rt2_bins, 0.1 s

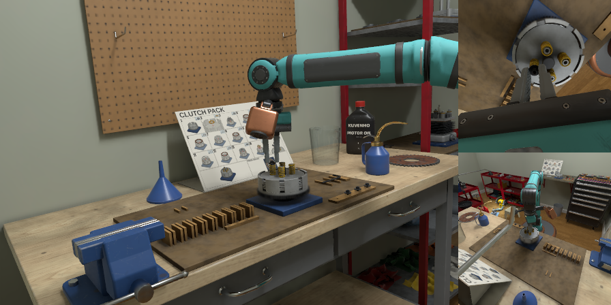R 703 219 143, 1 0 -100, -78 -63 -1, 15. Camera 3 968 361, 75 -64 -19, -66 -75 -8

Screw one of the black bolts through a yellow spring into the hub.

0 128 128 128 128 128 135 221
